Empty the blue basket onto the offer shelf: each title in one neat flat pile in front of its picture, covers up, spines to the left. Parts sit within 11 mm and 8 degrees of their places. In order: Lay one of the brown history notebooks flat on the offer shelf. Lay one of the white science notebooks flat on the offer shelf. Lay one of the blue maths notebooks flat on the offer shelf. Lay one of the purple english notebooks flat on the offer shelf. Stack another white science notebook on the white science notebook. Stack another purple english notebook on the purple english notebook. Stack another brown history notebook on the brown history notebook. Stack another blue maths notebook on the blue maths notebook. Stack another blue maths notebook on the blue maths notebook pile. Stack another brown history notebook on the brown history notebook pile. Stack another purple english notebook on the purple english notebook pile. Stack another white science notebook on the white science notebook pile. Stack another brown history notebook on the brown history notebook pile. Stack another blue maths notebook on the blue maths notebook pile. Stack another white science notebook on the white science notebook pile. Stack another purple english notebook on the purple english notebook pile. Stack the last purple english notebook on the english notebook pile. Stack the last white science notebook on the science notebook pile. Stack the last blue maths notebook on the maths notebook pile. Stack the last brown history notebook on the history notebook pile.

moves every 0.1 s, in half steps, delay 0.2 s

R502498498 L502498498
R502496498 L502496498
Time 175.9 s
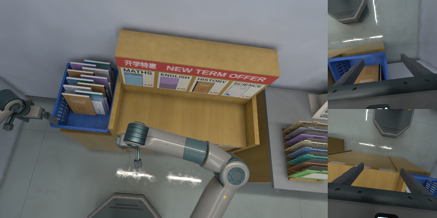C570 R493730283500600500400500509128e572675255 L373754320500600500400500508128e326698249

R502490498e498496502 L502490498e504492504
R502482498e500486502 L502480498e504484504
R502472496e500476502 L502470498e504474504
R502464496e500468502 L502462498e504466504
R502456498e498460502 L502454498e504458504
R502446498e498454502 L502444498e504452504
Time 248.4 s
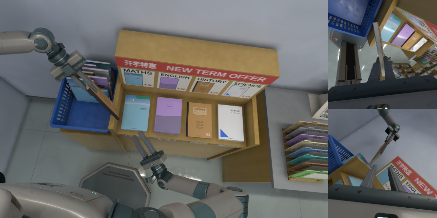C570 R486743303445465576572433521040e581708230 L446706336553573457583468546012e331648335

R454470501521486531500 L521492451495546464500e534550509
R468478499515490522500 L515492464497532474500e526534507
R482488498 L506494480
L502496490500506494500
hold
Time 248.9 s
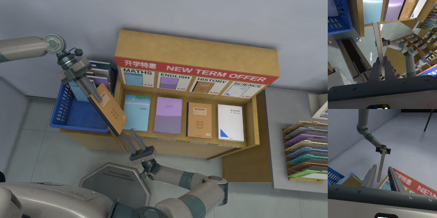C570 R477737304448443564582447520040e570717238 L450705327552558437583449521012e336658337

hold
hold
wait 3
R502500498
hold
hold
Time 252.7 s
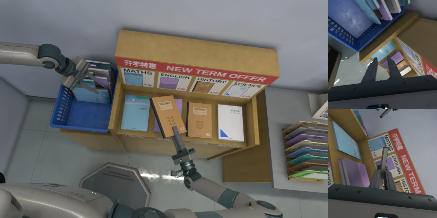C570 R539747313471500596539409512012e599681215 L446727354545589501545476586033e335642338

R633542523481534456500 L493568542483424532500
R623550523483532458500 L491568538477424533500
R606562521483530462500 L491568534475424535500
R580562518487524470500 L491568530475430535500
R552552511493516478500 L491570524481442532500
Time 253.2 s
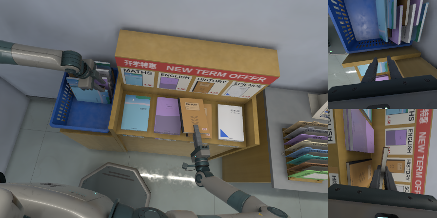C570 R569759318499520598511403520012e601676213 L445742363518598507492494600033e353650345

R528534507496510488500 L492566516487458524500e578532512
L494554508496476514500
R500502498500502498500 L496534504500488506500
L496518500
R496496498
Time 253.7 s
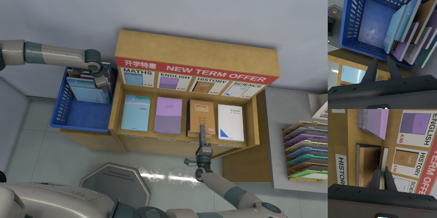C570 R577767319509525596503403525012e599680215 L444756367500600500463500593033e367656347

hold
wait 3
R496494498
hold
R496494498
hold
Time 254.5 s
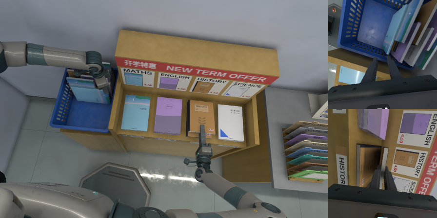C570 R576767319509525596503403525012e599680215 L444757367500600500462500593033e367657347

hold
hold
R498502498 L498510506500526500500
R498510498 L500526516500552500500
R498510500 L501548522500572500500
R498504500502500498540 L501564524502574500500
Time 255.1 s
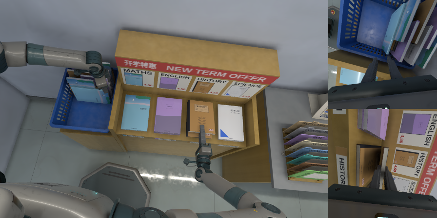C570 R576767319509525596503403525012e599681215 L444759369500600500475500597033e368658347

R498500500502500498540 L500580516502552500500e534542495
R498500498498500500540 L498586508502526500500
R498504494480500502510e512474504 L498580498
R500506492460502503500 L496566494
R498508490448500505500 L496542484
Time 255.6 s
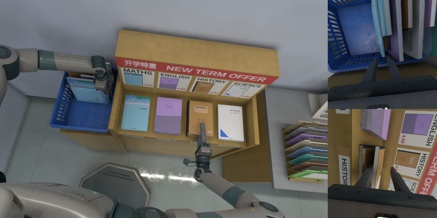C570 R576769319510528596503404528058e599681215 L444776372500600500510500599033e375667345

R494508486446500507500 L491526476
R491504474456498505500 L477516477
R489500460472498503500 L456520483
R491500448486498502500 L446522493
R491498444494500502482 L448520499
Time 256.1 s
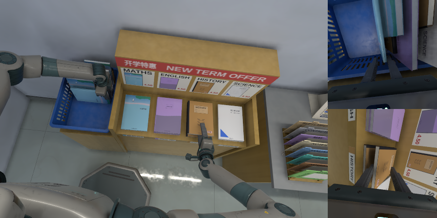C570 R576771315508559580506419559058e604668215 L441784369500600501510499599033e372672344

R487494456500500502500 L464512501
R475490471504502504500 L482506502500500500467
R456484483508504506500
R438476484512506510500
R424470482514508510500
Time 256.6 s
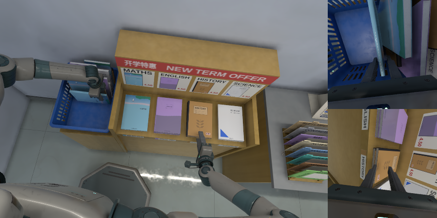C570 R572770307507560580508420559040e604666211 L434787369500600501510499599033e367673343

R418466480516512510500 L498496498
R417466478516514508500e486544514 L498482496
R417468478516516508500e482552518 L496462492e492472508
R416468482518518508500e478564519 L496424486
R418468484518520508500e470574519 L496392480
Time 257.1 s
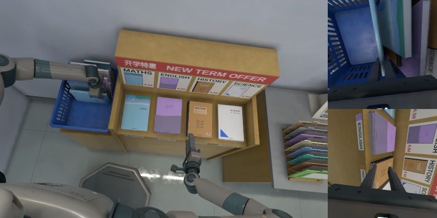C570 R554763303511551585520415549040e602674212 L434785368500600500510499600012e366671343

R420466488520518508500e464580519 L497368474
R420464490522518509500e458584519 L497356472
R418462494526516511500 L499354470496494498500
R418462496526514513500 L505356470492486494500
R416464498528510515500 L515360466486470488500
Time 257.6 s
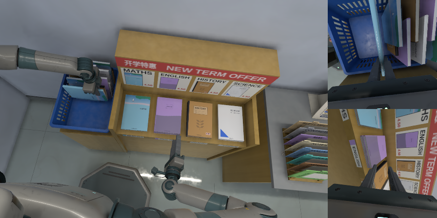C570 R536756300520538590532410531040e594691215 L434757363501600501509499600012e358654345

R416464498528506515500 L525364465480452480500e454448491
R412464498528502517500 L539378465477440473500e456458489
R412462500528500517500 L551394467475432471500
R410464500530498519500e446562515 L567426470473430469500
R410462500530494521500e446556517 L581454476473430469500
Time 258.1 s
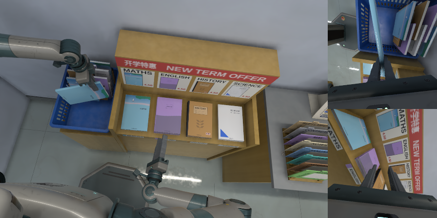C570 R517748300520522595544411511040e582708217 L440729356519598490474514595012e347643343

R408464500529492523500e448550517 L589476480473430469500
R408464502529490525500e446548517 L594486482473430469500
R408462502529490527500e442548519 L594488484473428467500
R408464502529490525500e440548519 L594490484473428467500
R410464500527492525500e435548520 L590488486473430469500
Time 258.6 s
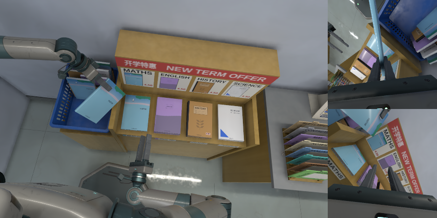C570 R497740301513502599559420494040e569721220 L460723352548587490435543563012e346649342

R416466502525494523500e433544522 L584488486475436471500
R432472500520496518500 L568490490479448475500
R452480501514498514500 L548492491484464482500
R474488499 L526494495490480490500
L512496494
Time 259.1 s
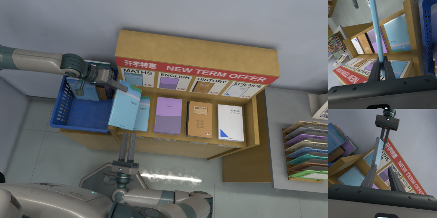C570 R479734302510487599572433483040e555730224 L477721350566575503426564521012e348658342

hold
hold
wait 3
R500500496
R502502496
hold
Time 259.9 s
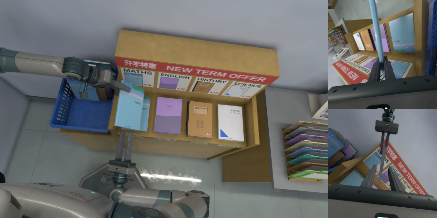C570 R478733302510486598573434483040e554730224 L478721350567574504427566517012e349659342

hold
hold
R499494528502500500500
R501490558
R504486580e499494556
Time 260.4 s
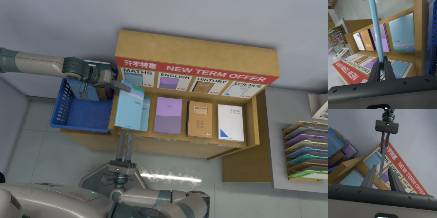C570 R478733302510486598573434483040e554730224 L478721350567574504427566517012e349659342

R506486578e501490556 L500498498498500498500
R505490552
R501494524500500500460
hold
hold
